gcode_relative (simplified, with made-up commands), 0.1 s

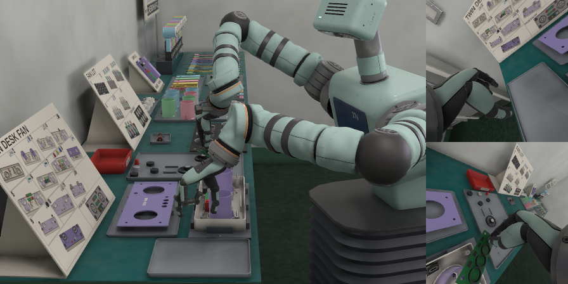R 459 -225 131, 1 0 -100, 23 -97 0, 0, tips 13 33 105, 14 47 106, 5 37 57. L 569 219 132, 0 0 -100, -100 0 0, 36, tips 13 -6 104, 13 -73 105, 5 -36 62. Base. Camera 780 1331 618, -21 -93 -29, -98 22 -1

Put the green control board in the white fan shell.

T1 G91 G1 X-11.0 Y26.4 Z-0.3 A-0.1 B0.0 C-5.6 S0.0
T2 G91 G1 X0.0 Y0.0 Z0.0 A0.0 B0.0 C0.0 S36.2
